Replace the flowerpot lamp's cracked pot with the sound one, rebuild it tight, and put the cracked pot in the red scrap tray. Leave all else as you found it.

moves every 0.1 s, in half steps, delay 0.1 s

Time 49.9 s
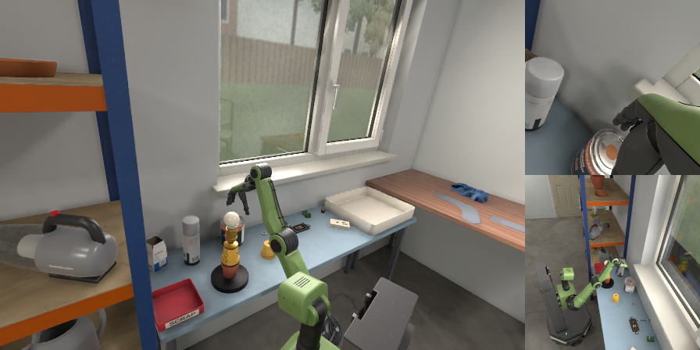C521 R482637504500600500424500565096t515488623i521606624m504606625r487607622e531648460

hold
R500498500
R500492500e500494500
R500486500e499488502
R500480500e499482502
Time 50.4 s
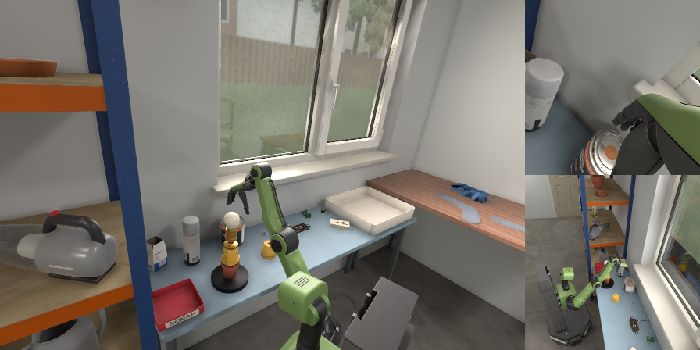C521 R482636504500600500424500565096t515488623i521606624m504606625r487607622e531647460

R500474500e500474500
R500464500e500466500
R500458500e498460500
R500454500e505450495
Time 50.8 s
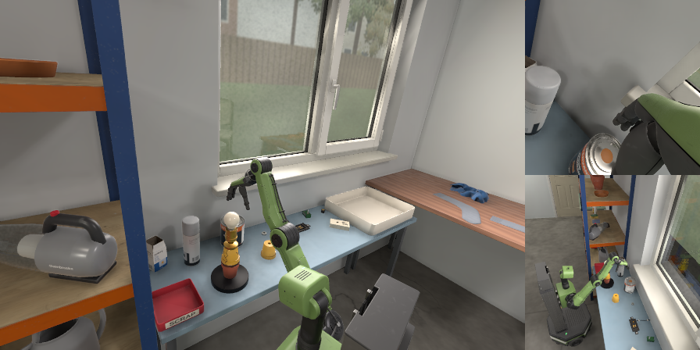C521 R482630504500600500424500565096t515488623i521606624m504606625r487607622e531641460

R500450500e519436485
R500444500e524430480
R500446500e512442489
R498450500e501454498
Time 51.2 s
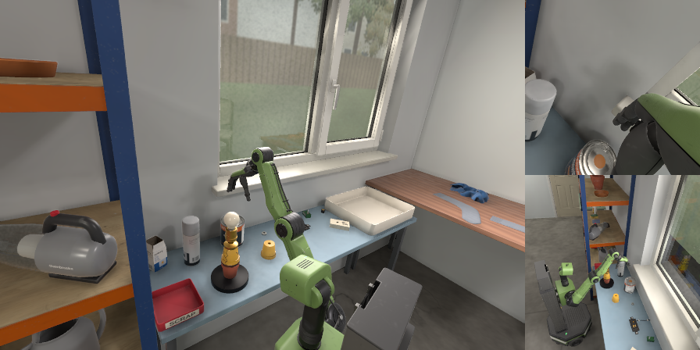C521 R483619503499600500424499565096t515488623i521606624m504606625r487607622e534628457

R497452503e500456500
R498452500e500456500
R500450500e501454498
R498452500e502454500
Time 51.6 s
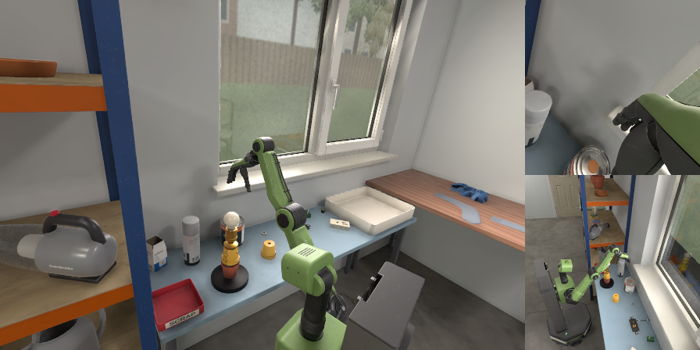C521 R483609503499600500424499565096t515488623i521606624m504606625r487607622e534618457

R499452502e500454500
R498452500e500456500
R498452500e500454500
R500450500e502454500
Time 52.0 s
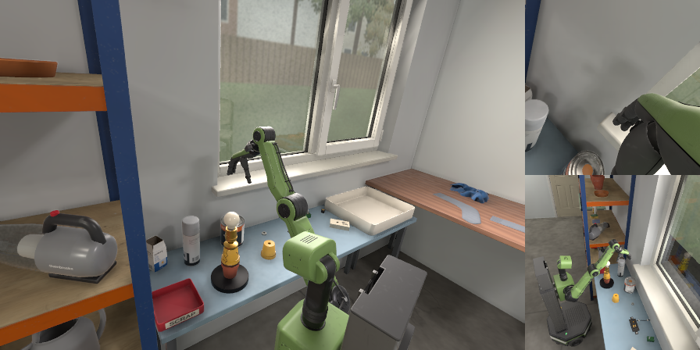C521 R482599504499600500424499565096t515488623i521606624m504606625r487607622e534608457

R500450502e502454500
R500452502e500456500
R498454500e500456500
R498452500e500454500
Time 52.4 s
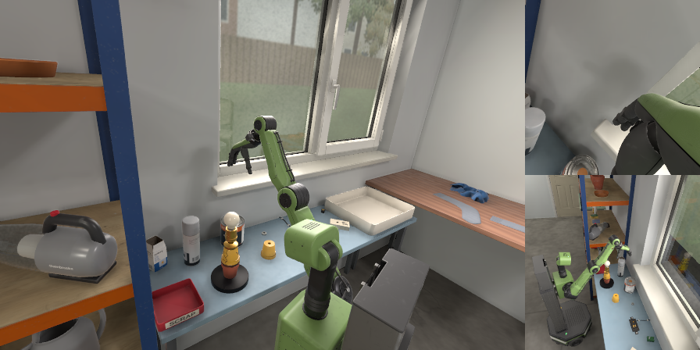C521 R483589504499600500424499565096t515488623i521606624m504606625r487607622e535598457

R498450500e501454498
R500450500e501454498
R498450500e502454500
R498450500e502454500
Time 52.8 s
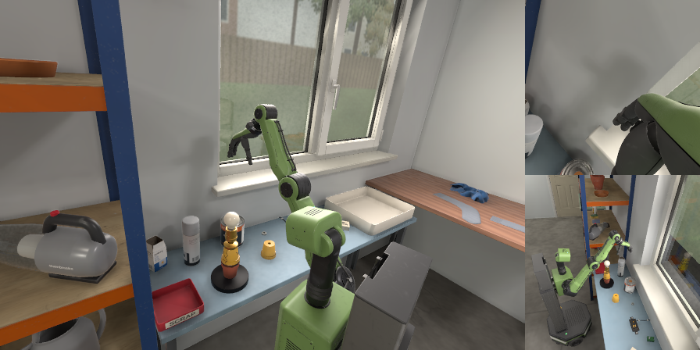C521 R483579503499600500424499565096t515488623i521606624m504606625r487607622e535588457

R498452500e502454500
R500452502e500456500
R499452502e499456502
R499452502e500454500
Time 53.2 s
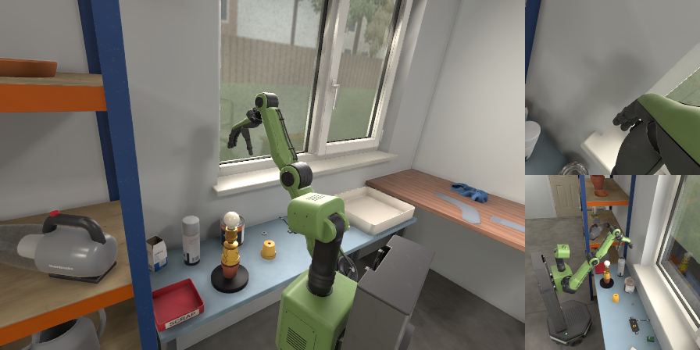C521 R483569504499600500424499565096t515488623i521606624m504606625r487607622e535578457

R498454500e500456500
R500452500e500456500
R500450500e501454498
R498452500e500454500
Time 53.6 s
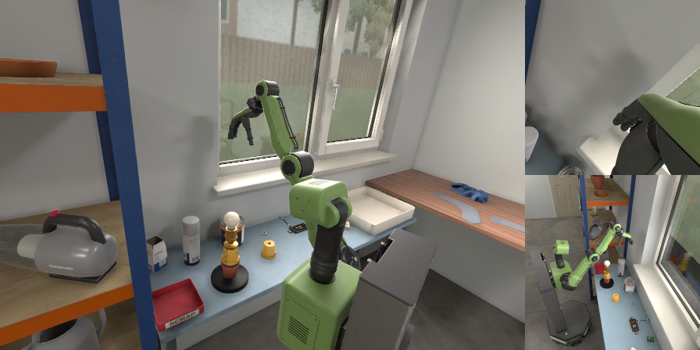C521 R482559504499600500424499565096t515488623i521606624m504606625r487607622e534568457

R498450500e502454500
R498450500e502454500
R500452500e500456500
R500456500e495460503
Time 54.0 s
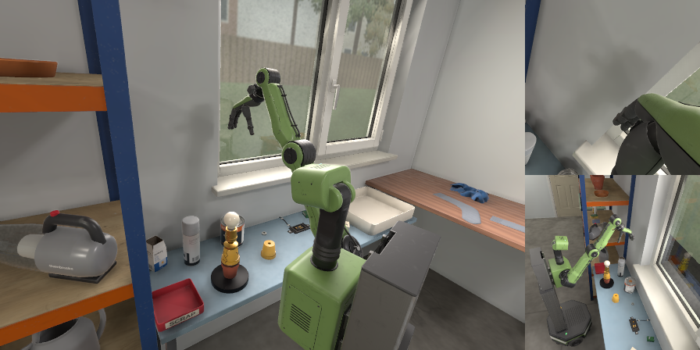C521 R482549504499600500424499565096t515488623i521606624m504606625r487607622e535558457

R499460502e486470512
R499466502e476486520
R498474500e485488514
R500482500e497486503
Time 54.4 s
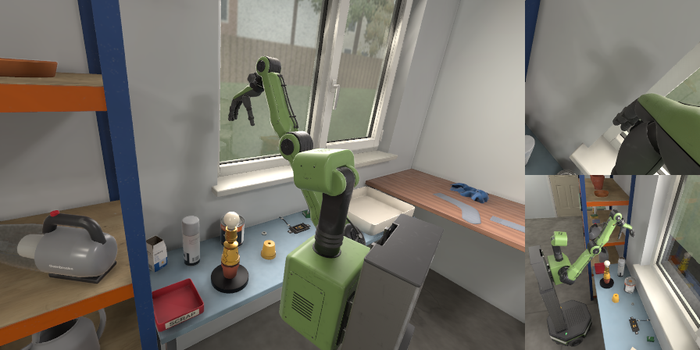C521 R482541504500600500424500565096t515488623i521606624m504606625r487607622e532552459

R501488498e501486498
hold
hold
hold
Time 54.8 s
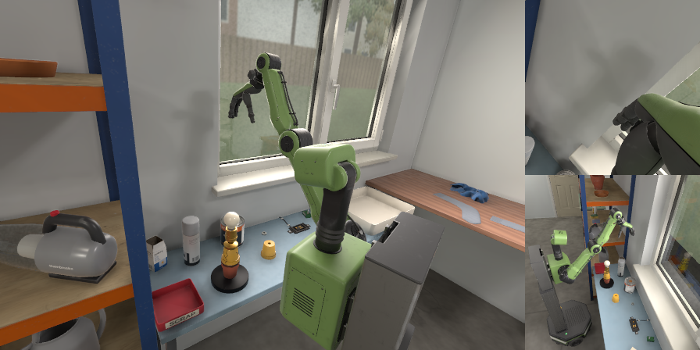C521 R482539504500600500424500565096t515488623i521606624m504606625r487607622e531549460

R500498500
R500492498e500494500
R501486498e498488500
R500480500e498482500
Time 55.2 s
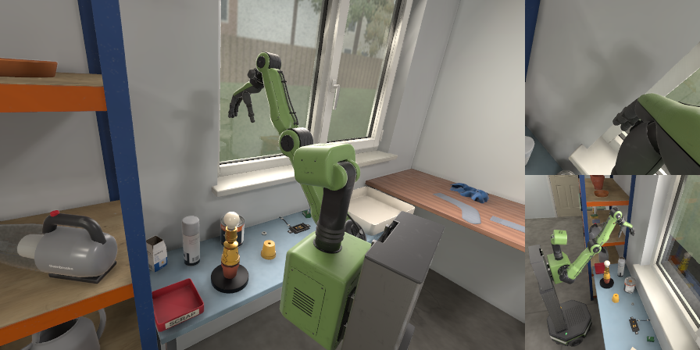C521 R482538504500600500424500565096t515488623i521606624m504606625r487607622e531549460

R500474500e500474500
R500466500e500468500
R500460500e500462500
R500454500e505452497
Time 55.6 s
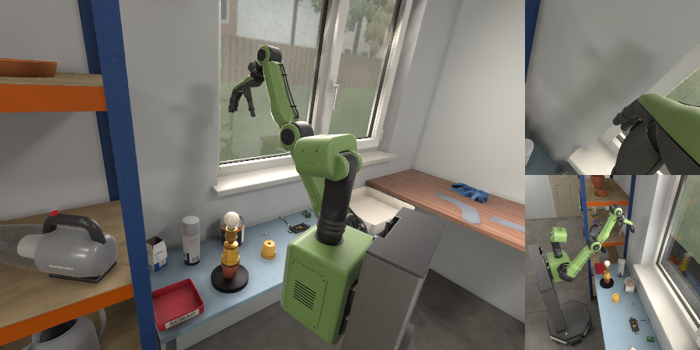C521 R482532504500600500424500565096t515488623i521606624m504606625r487607622e531543460

R500450500e516438488
R500444500e522430482
R500444500e515438486
R500448500e505448495
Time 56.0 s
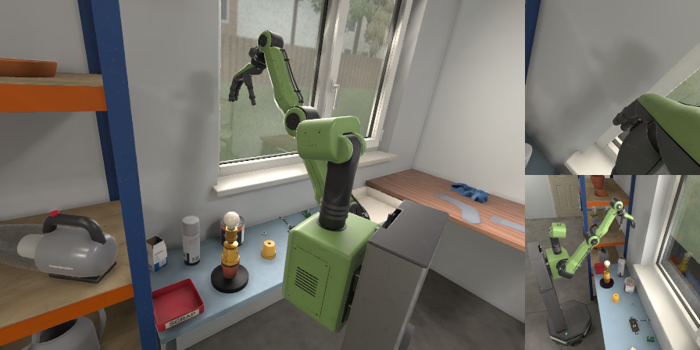C521 R483521504499600500424499565096t515488623i521606624m504606625r487607622e534531458

R498452500e502454500
R497454503e500456500
R498450500e502454500
R500450500e500454500
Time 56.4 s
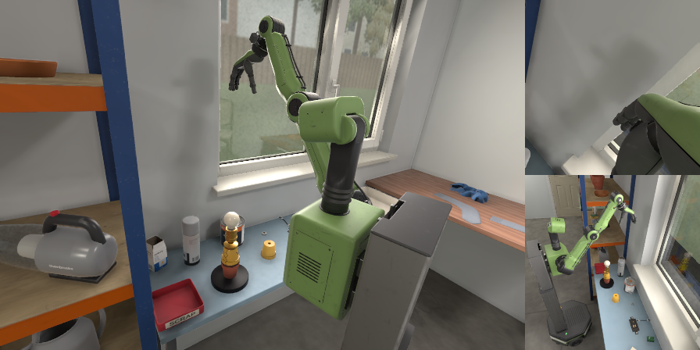C521 R482511504499600500424499565096t515488623i521606624m504606625r487607622e534520457

R500450500e500454500
R498452500e500456500
R498452500e500454500
R498452500e502454500
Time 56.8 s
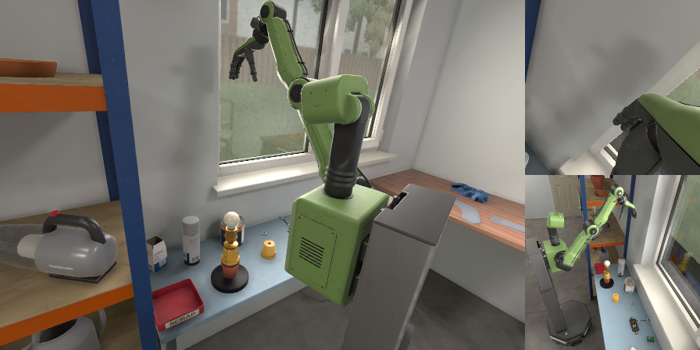C521 R482501504499600500424499565096t515488623i521606624m504606625r487607622e534510457

R498450500e502454500
R500448500e501452498
R500452500e500456500
R499454502e500456500
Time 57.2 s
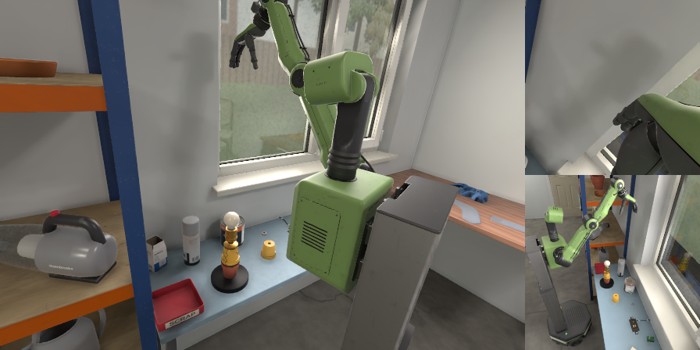C521 R482491503499600500424499565096t515488623i521606624m504606625r487607622e535500457

R499452502e500454500
R498450500e502454500
R500450500e502454500
R500450500e502454500
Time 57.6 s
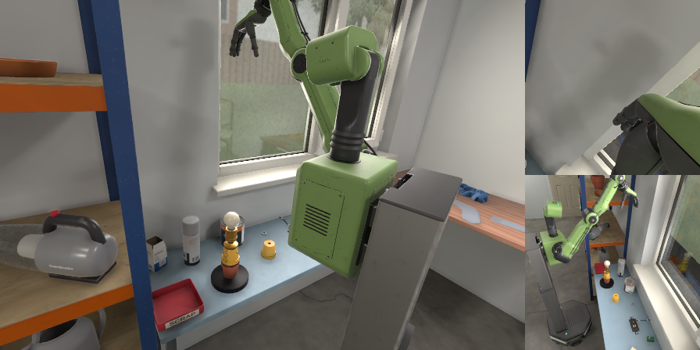C521 R482481504499600500424499565096t515488623i521606624m504606625r487607622e535490457

R498450500e502454500
R498452500e500456500
R498454500e498456500
R499452502e502454500
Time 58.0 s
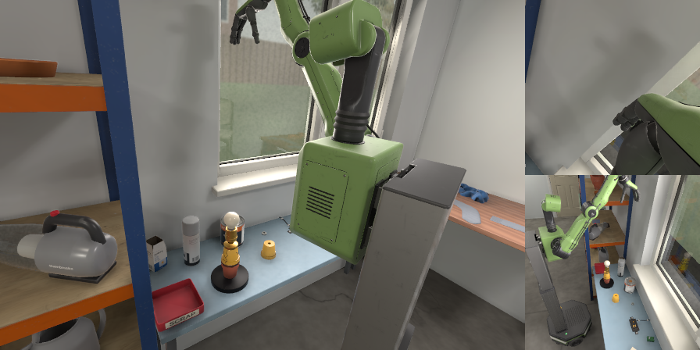C521 R482471504499600500424499565096t515488623i521606624m504606625r487607622e535480457

R498452500e500456500
R500452500e500456500
R500450500e502454500
R500452500e502454500
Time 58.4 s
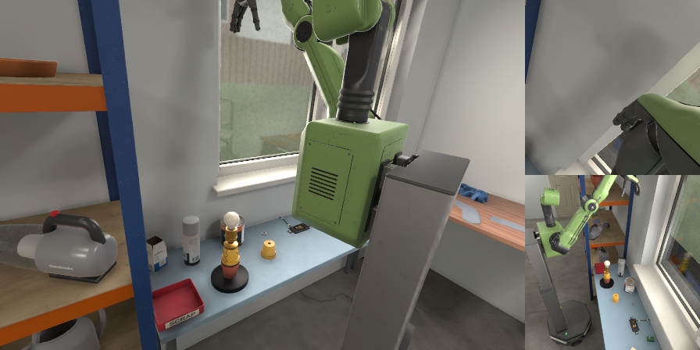C521 R482461504499600500424499565096t515488623i521606624m504606625r487607622e534470457

R498452500e500456500
R498452500e500456500
R498452500e502454500
R500454500e498456500
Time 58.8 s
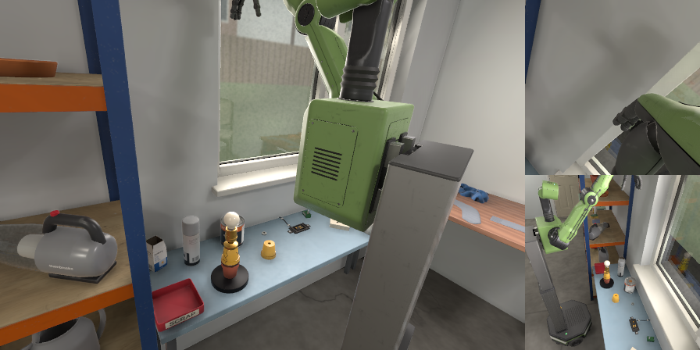C521 R482451504499600500424499565096t515488623i521606624m504606625r487607622e534460457

R500458500e490466509
R499464502e474484521
R499474502e481488517
R499482502e495486505
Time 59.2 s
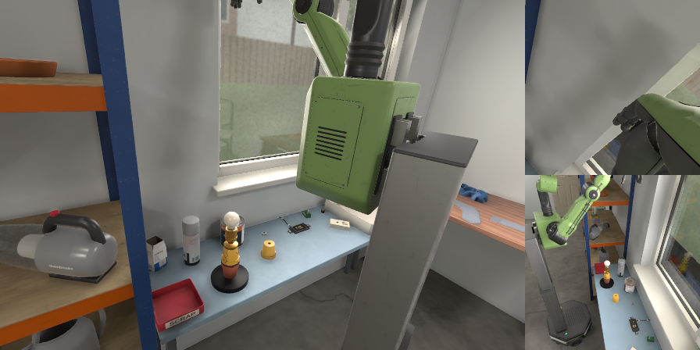C521 R482442504499600500424500565096t515488623i521606624m504606625r487607622e532453459

R500488500e501486498
hold
hold
hold
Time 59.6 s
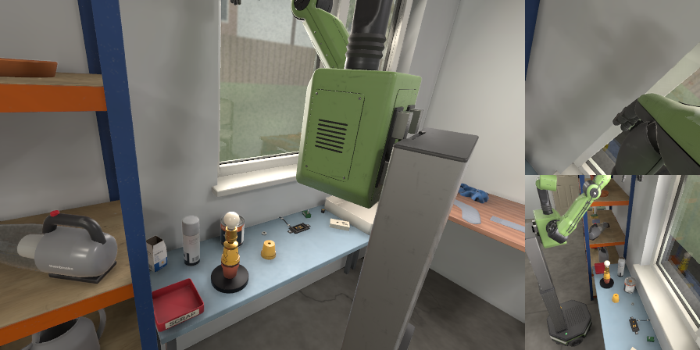C521 R482441504500600500424500565096t515488623i521606624m504606625r487607622e531451460

hold
R516516523493502498500t500502501i500498501m500498500r500498500
R536534547486504495500t500510501i500490501m500489500r500489500
R552546563482504494500t500511501i500489501m500488500r500488500
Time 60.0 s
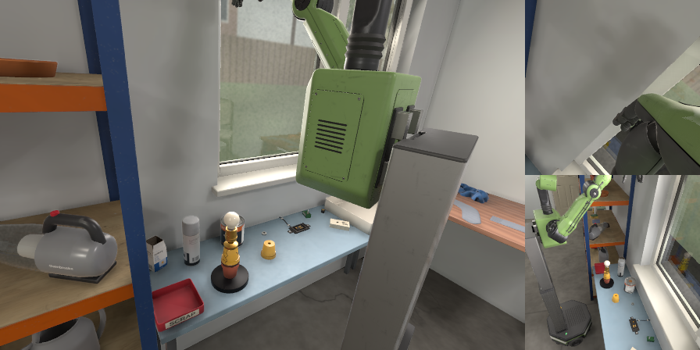C521 R484443506501600496425503566096t515489623i521604625m504605625r487605622e532451461

R557550566483504496500t500513500i500487500m500488500r500488500
R559552564483506498500t500505501i500499500m500499500r500495500
R558556562483506498500t501520501i500490501m500494500r500495500
R561560563483508498500t500505500i500498500m500499500
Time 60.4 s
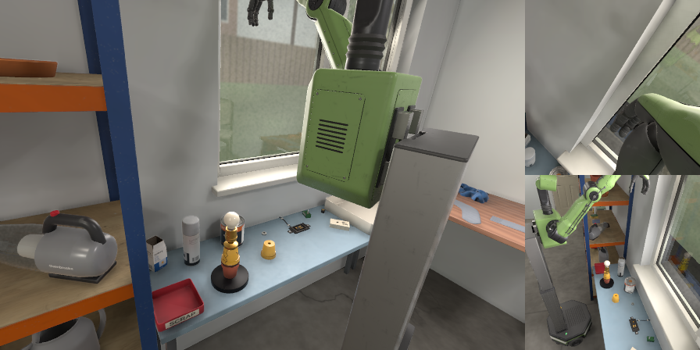C521 R497454520503598483427514567076t515502625i521593626m504594625r488592622e542450466

R563564565483510498500t501520499i500488500m500493500
R568570568483510498500t499493499i500502499m500498500
R572574567483510498500
R575580562483512498500
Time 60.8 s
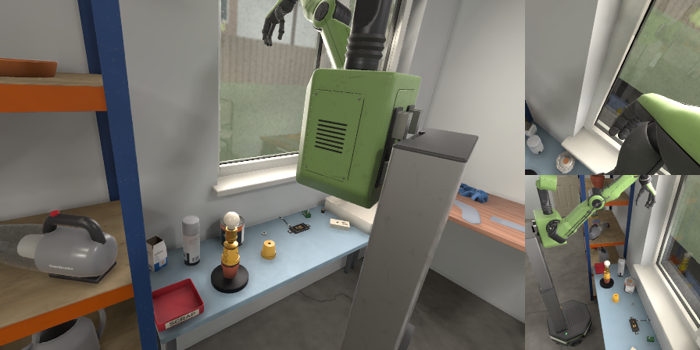C521 R511468533503595470432524569059t515513625i521586626m504589625r488590622e550455476

R574582558483512498500i500502500
R573588554485510496500
R570592553488510493500
R568596551489510490500
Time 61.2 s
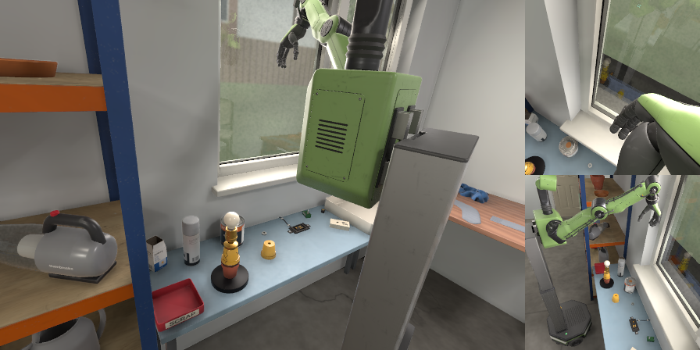C521 R527486545502591458439534571069t514505624i521590625m504589625r488590622e558465486

R565598548491508490500
R562600545494510485500
R557602542498512482500
R551604539499514478500
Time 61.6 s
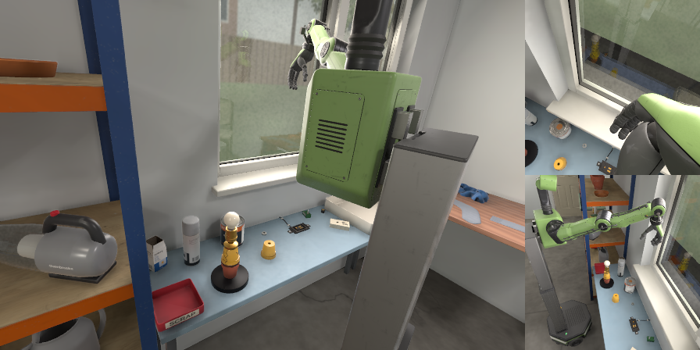C521 R541507555507588452448544573069t514505624i521589625m504589625r488590622e562478494

R544604537502514475500
R537602532505512470500
R531602527508512467500
R524600521514510466500
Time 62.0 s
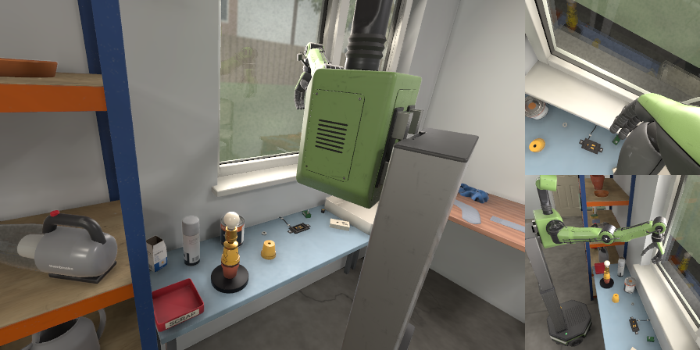C521 R551529563519586453464551578069t514505624i521589625m504589625r488590622e561498500

R517598512518506465500
R511596502522500464500
R506594490526496465500
R503590479529494468500
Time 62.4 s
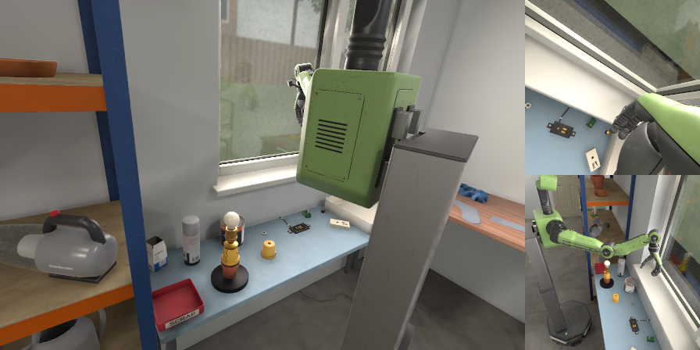C521 R555550565540584464480546586069t514505624i521589625m504589625r488590622e561525501

R502586467528490473500
R500584457527484475500
R500580451526480479500
R498578443525476484500
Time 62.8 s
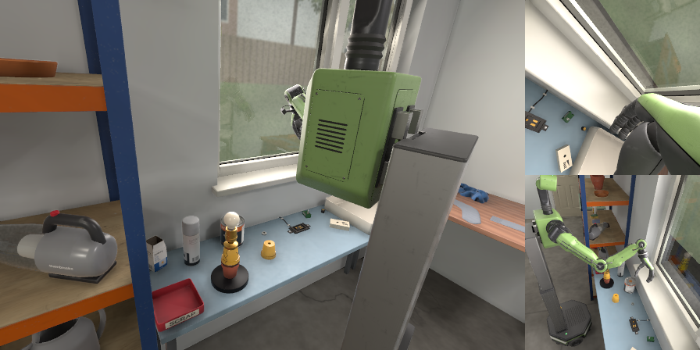C521 R556568559559579487480531593069t514505624i521589625m504589625r488590622e570551493

R497574439521472487500
R497572435518468489500
R498570433514466490500
R499568430511464493500
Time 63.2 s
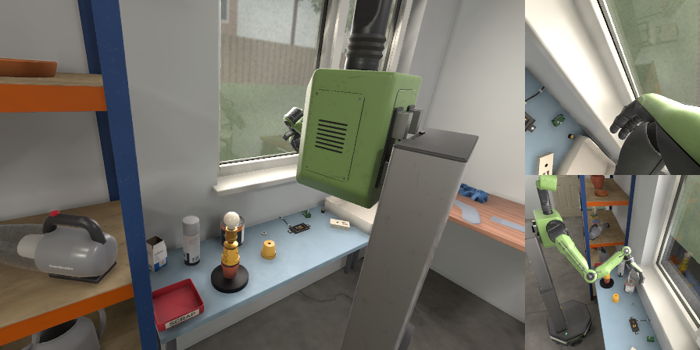C521 R556584547567573513462519591069t514505624i521589625m504589625r488590622e586567481

R499562430509462494500
R499558430505462497500
R498556431501462498500
R498554433500462498500
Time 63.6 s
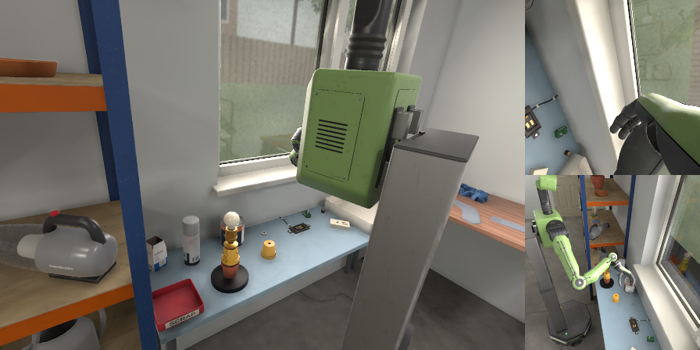C521 R556596533563569536439515578069t514505624i521589625m504589625r488590622e604572468

R499550436497464497500
R502548440495466497500
R501542446496468499500
R500526467496480499500
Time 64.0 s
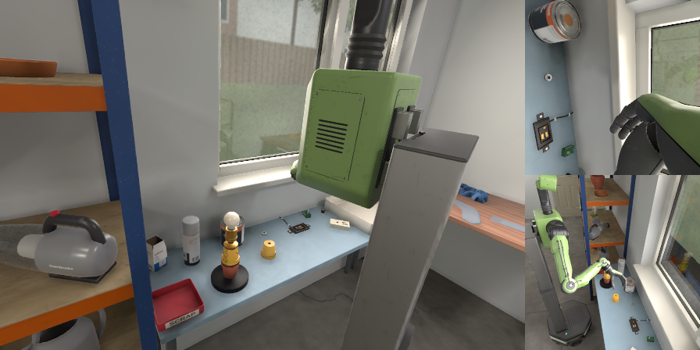C521 R556606520553569550421518558069t514505624i521589625m504589625r488590622e618570460

R499510486
hold
R498502500
hold
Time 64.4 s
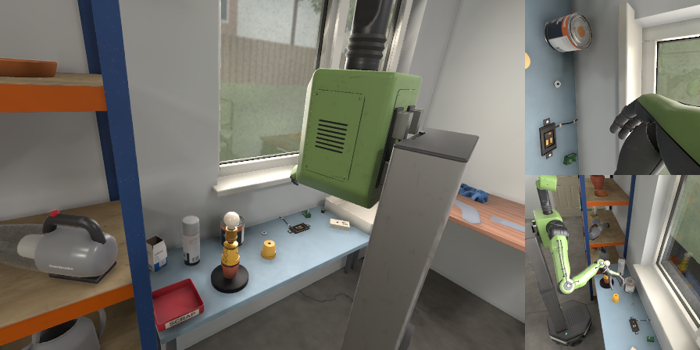C521 R556609518550569552418519553069t515505624i521589625m504589625r488590622e622568457

B498500506
B496500516
B493500528
R498498499 B490500539
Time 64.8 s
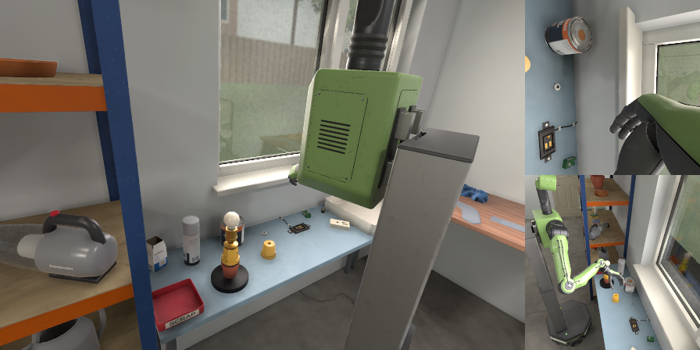C521 R553609517548569554416519551069t515505624i521589625m504589625r488590622e620568458

B487499549
B484499558
R500500498 B482499565
R500500498 B481499571
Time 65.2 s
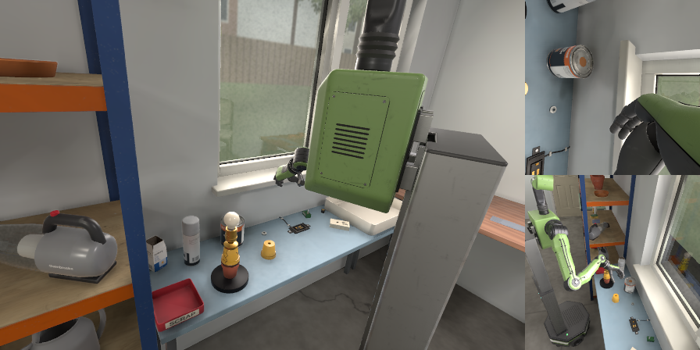C521 R535609511540569560409519538069t515505624i521589625m504589625r488590622e612569463

B480499577
R498500500 B479498580
B479498580
B479498580
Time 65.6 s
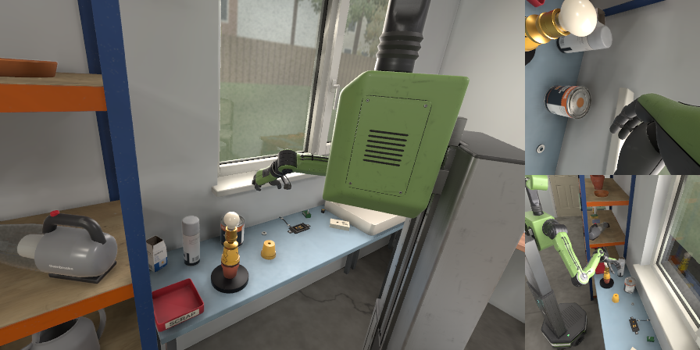C521 R512609498525569568403519516069t515505624i521589625m504589625r488590622e598569468

B479498577
B480498574
B482499567
B484499560
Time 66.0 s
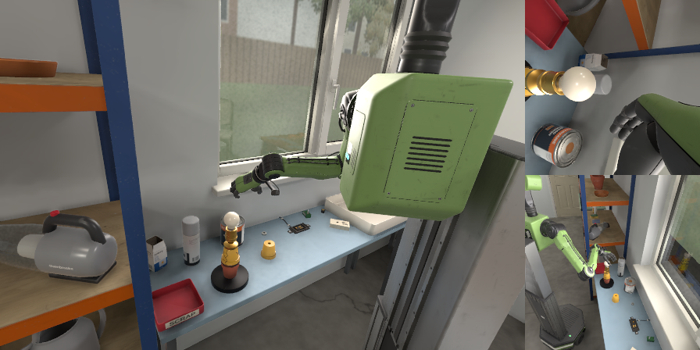C521 R492609479509569572402519494069t515505624i521589625m504589625r488590622e582569470

B486499553
B488499545
B491499534
R502500501 B494499522
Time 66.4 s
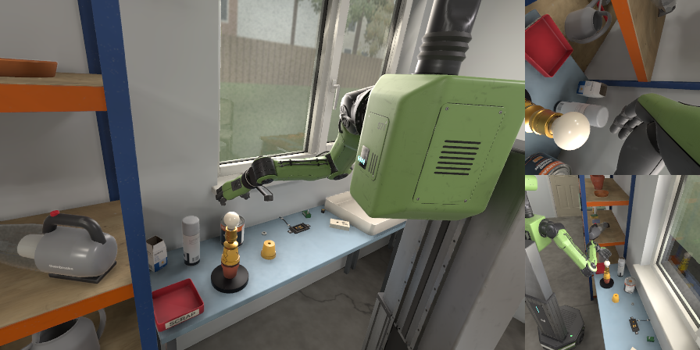C521 R481609465498569572404519479069t515505624i521589625m504589625r488590622e571569469

B497500510
R500500502
hold
hold
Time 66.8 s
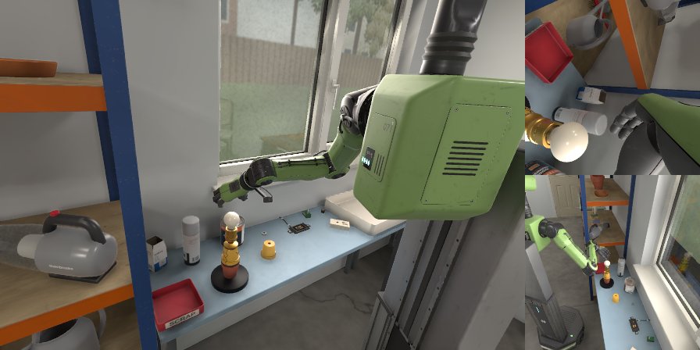C521 R480609463496569572405519477069t515505624i521589625m504589625r488590622e569568469

hold
R501514498500494498500
R501532496498488499500
R501548494496484499500
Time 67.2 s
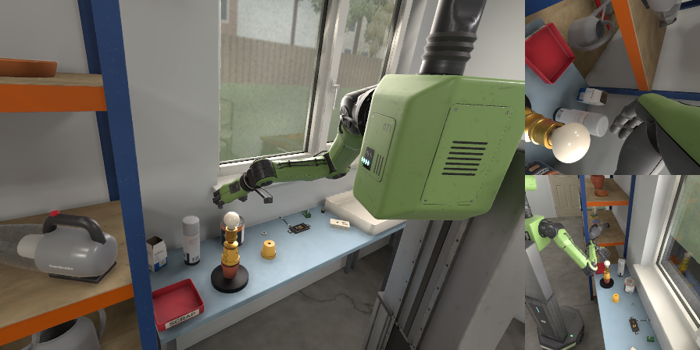C521 R480611463495569572405520474069t515505624i521589625m504589625r488590622e569569469

R502554493496482499500
R503558495496486499500
R501560496494492499500
R500558498492498500500
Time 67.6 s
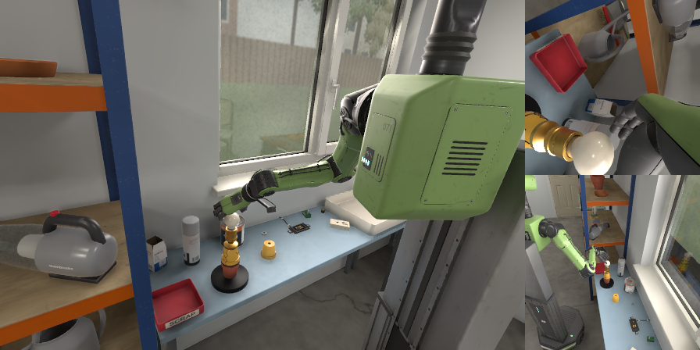C521 R480622462488572569409520463069t515505624i521589625m504589625r488590622e574571466

R500556502492502500500
R501556504492504500500
R501554504492504500500
R501546504494504499500
